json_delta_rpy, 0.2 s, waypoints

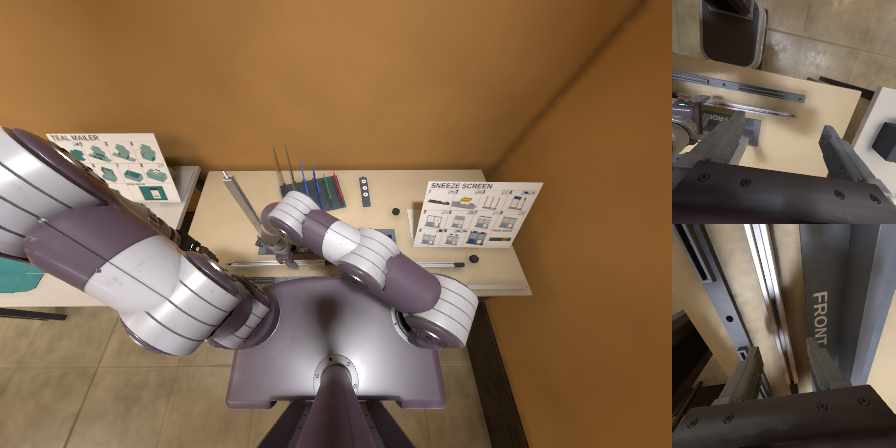R 303 163 811, 0 -18 -98, 100 1 0, 56. L 204 394 1050, -4 -1 -100, -2 100 -1, 94. Base. Head 0 62. Camera 5 3 1655, 47 0 -88, 0 -100 0

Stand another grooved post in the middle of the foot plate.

{"right": {"position": {"x": -0.1, "y": -5.5, "z": -28.2}, "rotation": {"roll": 0.1, "pitch": 0.0, "yaw": 0.0}}, "left": {"position": {"x": 0.1, "y": 0.0, "z": 0.0}}, "base": {"forward": 0.0, "left": -0.1, "turn_left": 0.0}, "head": {"pan": 0.1, "tilt": -0.1}}
